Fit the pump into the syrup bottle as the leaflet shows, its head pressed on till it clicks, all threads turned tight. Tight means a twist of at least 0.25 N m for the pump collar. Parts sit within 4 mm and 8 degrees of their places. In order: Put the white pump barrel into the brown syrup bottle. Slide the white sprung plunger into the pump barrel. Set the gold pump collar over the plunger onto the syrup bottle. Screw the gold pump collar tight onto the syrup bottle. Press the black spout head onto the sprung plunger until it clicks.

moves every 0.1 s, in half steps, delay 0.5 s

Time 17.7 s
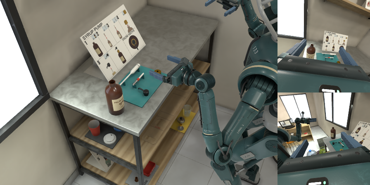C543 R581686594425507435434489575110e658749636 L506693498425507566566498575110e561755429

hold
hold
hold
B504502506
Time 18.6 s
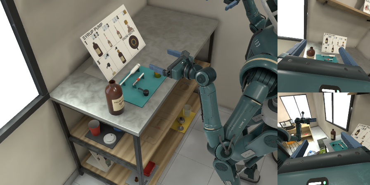C543 R581681594425507435434489575110e657743636 L506688498425507566566498575110e561750429

B552531572
B552532572
B549530568
B544526561
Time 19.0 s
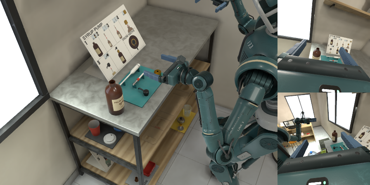C543 R559681587432507427426489567110e625743636 L495688483418507557557499582110e557750418

B537522552
B528516539
B518510524
hold
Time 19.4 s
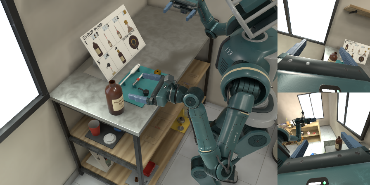C543 R519681566450507414414490550110e574743628 L479688451408507539539498592110e554750401

L503496503
hold
hold
hold
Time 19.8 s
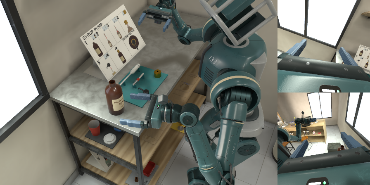C543 R496681547462507408408490537110e545743618 L472688427403507525525498597110e554750390

hold
hold
R498514510492508490460 L494516517499506498500
R496532524483516477460 L487536536497512497500
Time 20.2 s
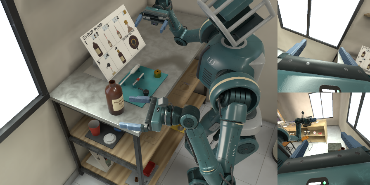C543 R496681546463507407408489536110e546743618 L473688427403507525525498597110e554750390

R494554542470526462460 L483560560495518495500
R493572556461536449460e611568482 L483580578495524495500
R495582565456540444467e623570468 L486592589496526493500
R497586569454542443500e621558460 L494594591494526492500
